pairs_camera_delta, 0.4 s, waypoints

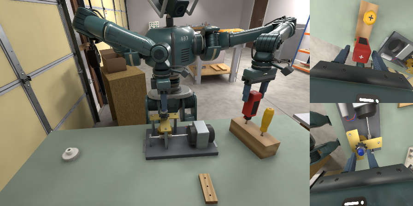R 37 5 648, 7 87 49, 4 49 -87, 32. L 404 -25 646, 7 87 49, -96 19 -20, 66. Base. Camera 526, -6 -87 -49

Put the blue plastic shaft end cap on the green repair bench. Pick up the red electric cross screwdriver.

R: position x=+1 y=+10 z=+6 | L: position x=+3 y=+35 z=+19 rotation rx=-0.1 ry=+0.0 rz=+0.0 | base forward=+0 left=+0 turn_left=+0.0
